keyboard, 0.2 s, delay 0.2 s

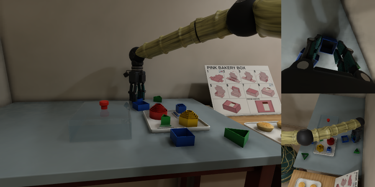R -17 199 808, 1 100 0, 68 0 73, 49. Camera 233, 0 21 98, 100 -1 0

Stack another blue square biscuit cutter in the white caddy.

> r7 e1 x9
